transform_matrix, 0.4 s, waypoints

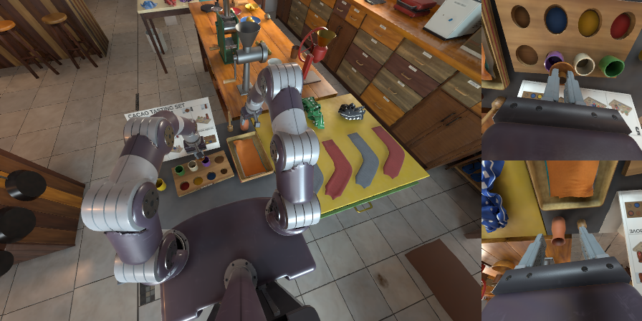R 587 -245 187, 32 0 -95, -12 99 -4, 66. L 485 56 122, 0 0 -100, 1 100 0, 15. Base. Camera 7 -20 844, 47 -14 -87, -30 -96 0
right matrix: -0.940 -0.123 0.320 0.587 -0.128 0.992 0.004 -0.245 -0.318 -0.037 -0.948 0.187; gripper: 0.066
left matrix: -1.000 0.013 0.002 0.485 0.013 1.000 0.003 0.056 -0.002 0.003 -1.000 0.122; gripper: 0.015
base: 0.000 0.000 0.000

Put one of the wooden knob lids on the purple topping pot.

right matrix: -0.938 0.005 0.346 0.602 0.003 1.000 -0.006 -0.266 -0.346 -0.004 -0.938 0.190
left matrix: -1.000 0.013 0.004 0.487 0.013 1.000 0.001 0.038 -0.004 0.001 -1.000 0.117; gripper: 0.013
